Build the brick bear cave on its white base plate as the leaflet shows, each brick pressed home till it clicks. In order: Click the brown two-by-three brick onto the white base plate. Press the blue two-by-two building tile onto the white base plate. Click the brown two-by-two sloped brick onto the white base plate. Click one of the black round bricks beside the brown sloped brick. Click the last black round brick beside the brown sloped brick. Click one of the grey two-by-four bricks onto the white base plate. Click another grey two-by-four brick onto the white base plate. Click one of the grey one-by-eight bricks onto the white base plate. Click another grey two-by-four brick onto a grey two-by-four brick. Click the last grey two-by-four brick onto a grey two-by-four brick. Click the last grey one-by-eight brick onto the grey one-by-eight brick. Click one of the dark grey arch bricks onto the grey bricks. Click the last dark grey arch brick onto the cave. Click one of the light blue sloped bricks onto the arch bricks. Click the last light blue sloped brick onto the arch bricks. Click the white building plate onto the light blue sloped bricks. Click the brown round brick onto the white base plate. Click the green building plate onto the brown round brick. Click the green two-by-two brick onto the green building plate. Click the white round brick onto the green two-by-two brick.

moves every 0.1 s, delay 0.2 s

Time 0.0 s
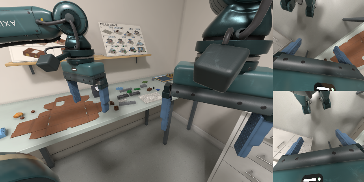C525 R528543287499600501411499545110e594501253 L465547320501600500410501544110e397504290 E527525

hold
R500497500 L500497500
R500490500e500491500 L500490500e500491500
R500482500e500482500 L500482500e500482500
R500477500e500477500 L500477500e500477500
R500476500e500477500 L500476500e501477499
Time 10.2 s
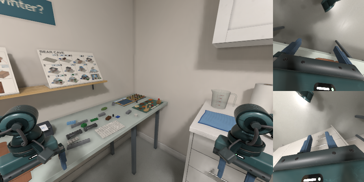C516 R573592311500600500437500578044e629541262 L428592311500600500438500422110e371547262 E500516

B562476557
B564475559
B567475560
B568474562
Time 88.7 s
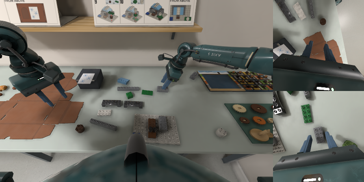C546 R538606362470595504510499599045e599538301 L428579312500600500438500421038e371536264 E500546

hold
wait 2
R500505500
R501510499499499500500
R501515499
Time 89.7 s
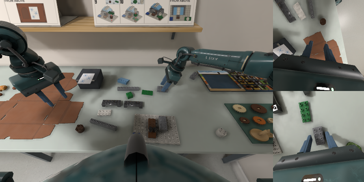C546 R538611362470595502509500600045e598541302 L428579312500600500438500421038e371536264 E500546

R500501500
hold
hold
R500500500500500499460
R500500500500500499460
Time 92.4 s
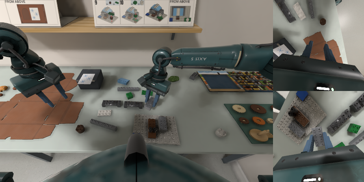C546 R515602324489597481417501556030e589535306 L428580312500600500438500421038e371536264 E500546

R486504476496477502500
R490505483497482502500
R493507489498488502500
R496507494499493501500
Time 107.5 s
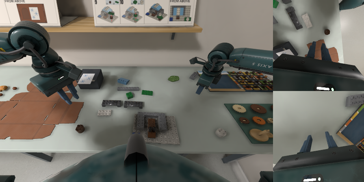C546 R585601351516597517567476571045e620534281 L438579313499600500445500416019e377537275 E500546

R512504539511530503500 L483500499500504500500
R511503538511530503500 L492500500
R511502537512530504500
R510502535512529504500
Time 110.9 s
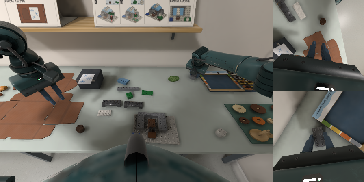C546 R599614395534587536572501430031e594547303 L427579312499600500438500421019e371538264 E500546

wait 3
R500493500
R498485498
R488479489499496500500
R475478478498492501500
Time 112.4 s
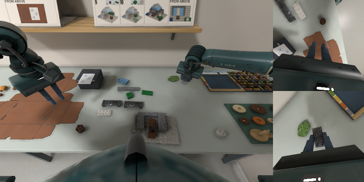C546 R570601369524588541587500450030e609537294 L427579312499600500438499421019e371538264 E500546

R452496457500492501500
R452497457500492500500
R452498457499492500500
R452498457499491500500e472496518
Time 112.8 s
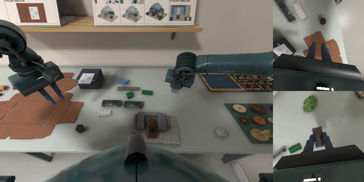C546 R549599350518588544592500461030e606534295 L427579312499600500438500421019e371538264 E500546

R453499457500491500500e468496519
R453500457501491500500e463497520
R454502458501490500500
R455503460501489500500
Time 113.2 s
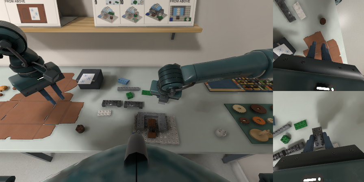C546 R529598332513588546596500473030e595533303 L427579312499600500438499421019e371538264 E500546

R462505466500490500500
R470507474500492500500
R481508483501495500500
R489508491501497500500
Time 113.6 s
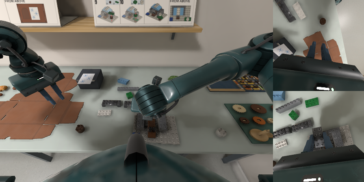C546 R510600315506587549599500487030e577534310 L427579312499600500438499421019e371538264 E500546

R496505496
hold
hold
hold
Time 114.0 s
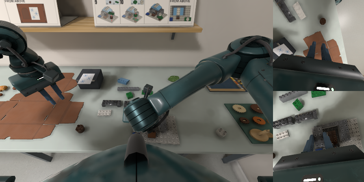C546 R504603310504587550600500493030e569537312 L427579312499600500438499421019e371538264 E500546

hold
R500503500
R501505500
R501507499
R501508499
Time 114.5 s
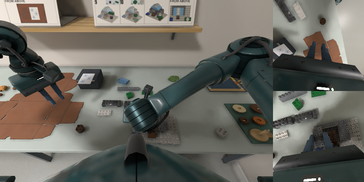C546 R505603310504587550600500493030e569537312 L427579312499600500438500421019e371538264 E500546

R500507500
R500504500
R500502500
hold
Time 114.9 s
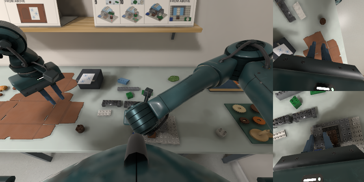C546 R505606310504587550600500493030e569539312 L427579312499600500438500421019e371538264 E500546

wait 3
R500504500
R500506500
R500509500
R500512499500501499500
R500515499e493506501
R500516499e496506501
R501512500e498504500
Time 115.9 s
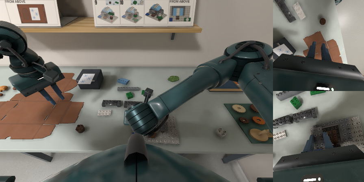C546 R505606310503586551600501492030e569540312 L427579312499600500438500421019e371539265 E500546

hold
hold
R501508500
R501505500498500500510
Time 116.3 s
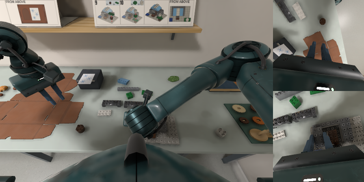C546 R505608310504586551600500492030e568539312 L427579312499600500438500421019e371539265 E500546

R501504500498500500505
hold
hold
R500498500
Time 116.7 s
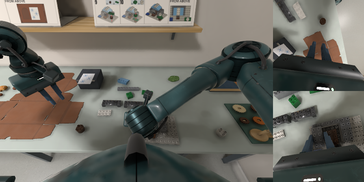C546 R505608309504586550600500492035e568539312 L427579312499600500438499421019e371538264 E500546

R500491500
R500482500500499499500
R504471501498494496500
R508465501496488493500
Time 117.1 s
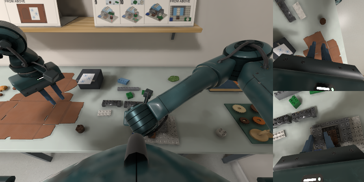C546 R505606309504587550600500492035e569539312 L427579312499600500438500421019e371538264 E500546

R514469500494481490500
R519477500492476488500
R524483501492473488500
R527486501492472488500
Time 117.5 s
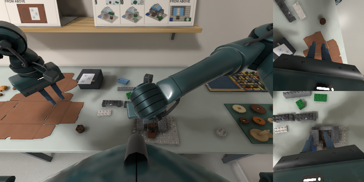C546 R509593309504589545598488514035e575529310 L427579312499600500438500421019e371538264 E500546

R530488501492472488500e537488481
R532489502492472489500
R535490502492471490500
R537491501492471490500
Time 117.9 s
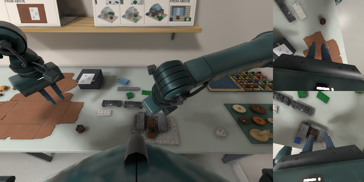C546 R521587310504593536581476553035e590523303 L427579312499600500438500421019e371538264 E500546

R538492502493471491500
R539494502492470492500
R539495502492470492500
R538495502493470493500
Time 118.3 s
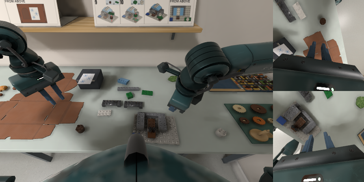C546 R537583311503596526548475584035e608523291 L427579312499600500438500421019e371538264 E500546

R537496502493469494500e525507468
R536497502492469495500e522508470
R534498502492469496500e518508473
R531499502493470496500
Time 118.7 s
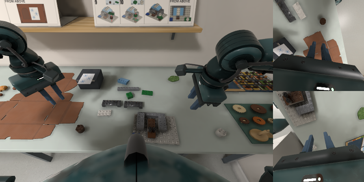C546 R554581312503598517505483598035e621527277 L427579312499600500438500421019e371538264 E500546

R527499502493470497500
R523499501493471498500
R519500500494475499500
R515500500496480500500
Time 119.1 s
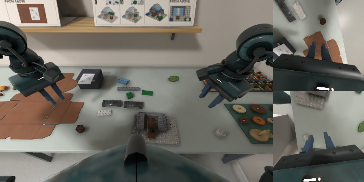C546 R567580312502600507461494592035e628531267 L427579312499600500438500421019e371538264 E500546

R511500501497486500500
R507500501498492499500
R503500500499496499500
R501500500500499500500
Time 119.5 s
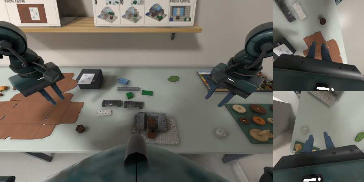C546 R573580313501600501439499579035e629533264 L427579312499600500438500421019e371539264 E500546

hold
R500500500
hold
B501501501
B501503501
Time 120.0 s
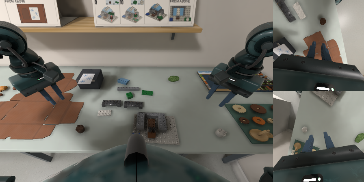C546 R573580312501600501437500578035e629533263 L427579312499600500438500421019e371538264 E500546

B501506500
B501510500
B502512500
B503514500
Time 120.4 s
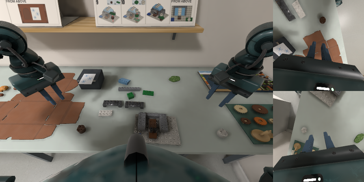C546 R573580312501600501437500578035e630533263 L427579312499600500438499421019e372538264 E500546

B503517500
B503520500
B503522500
B503523500
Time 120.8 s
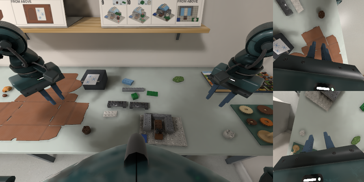C546 R573580312501600501437500578035e630533263 L427579312499600500438499421019e372538264 E500546

B504525501
B504528501
B505530500
B505532500
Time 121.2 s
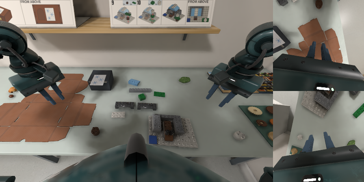C546 R573580313501600501437500578035e631533263 L427579312499600500438499421019e373538264 E500546

B505533501
B505535501
B505536500
B506537500
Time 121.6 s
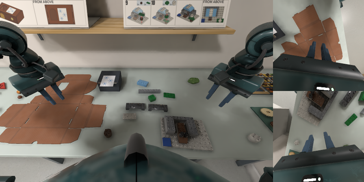C546 R573580312501600501437500578035e631533263 L427579312499600500438499421019e373538264 E500546

B506538501
B506539501
B506540500
B506540500
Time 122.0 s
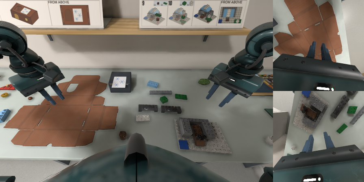C546 R573580312501600501437500578035e631533263 L427579312499600500438499421019e373538264 E500546

B506541501
B506541501
B506541500
B506540500
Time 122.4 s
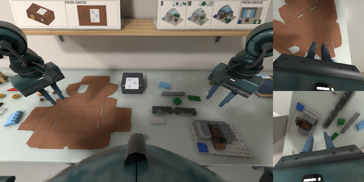C546 R573580312501600501437500578035e632533263 L427579312499600500438499421019e374538264 E500546

B506540501
B506539501
B506539501
B506538500
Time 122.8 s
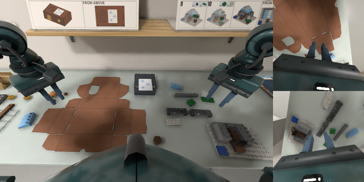C546 R573580312501600501437500578035e632533263 L427579312499600500438500421019e373538264 E500546

B506537500
B506535500
B505534501
B505532501
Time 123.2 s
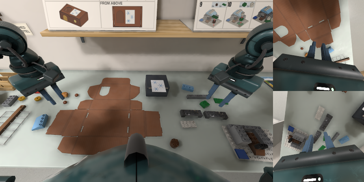C546 R573580312501600501437500578035e631533263 L427579312499600500438500421019e373538264 E500546

B504530501
B504529500
B504527500
B504525500
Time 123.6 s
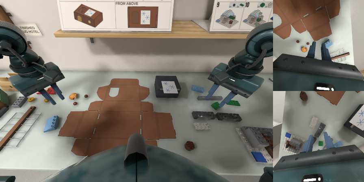C546 R573580312501600501437500578035e631533263 L427579312499600500438500421019e373538264 E500546

B504523500
B503521500
B503518501
B502515501
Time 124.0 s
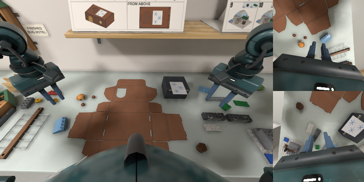C546 R573580312501600501437500578035e631533263 L427579312499600500438500421019e372539264 E500546

B502513500
B502510500
B501508500
B501505500
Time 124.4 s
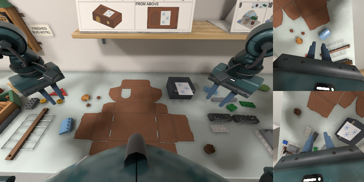C546 R573580312501600501437500578035e630533263 L427579312499600500438500421019e372539264 E500546

hold
hold
hold
hold
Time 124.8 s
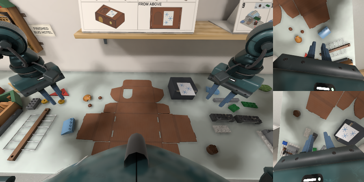C546 R573580312501600501437500578035e630533263 L427579312499600500438500421019e371538264 E500546

hold
hold
L493500502500496500540
L484501505500492500540
L470503510500487500540
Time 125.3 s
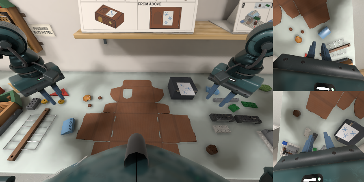C546 R573580312501600501437500578035e629533263 L427579312499600500439500421019e371538264 E500546

L457504515500483500540
L448506518500482500536
L443508519500483501500
L442510519500484501500
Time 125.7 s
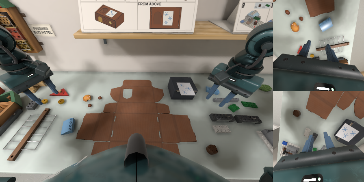C546 R573580312501600501437500578035e629533263 L413580317500600500457500410055e369540259 E500546

L443513519501485501500
L444516519501485501500
L445520519500485501500
L449526518500484501500
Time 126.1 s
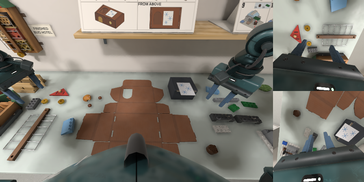C546 R573580312501600501437500578035e629533263 L388585325500600500479500402078e368541254 E500546

L454532515500484501500
L466533511501487501500e502503509
L480532507501492501500
L491524504501496500500
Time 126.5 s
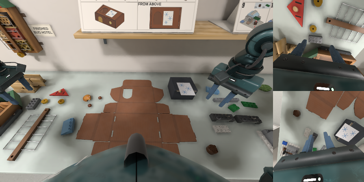C546 R573580312501600501437500578035e630533263 L368597332500600499502499400078e369543257 E500546

L497516502
L499507501
hold
hold
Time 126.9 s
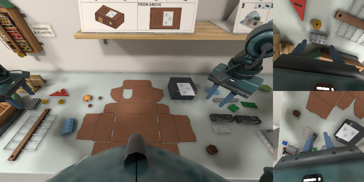C546 R573581312501600501437500578035e630533263 L364606334500600500508500400078e369545259 E500546

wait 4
L501500499
hold
hold
hold
L503502501500499500500
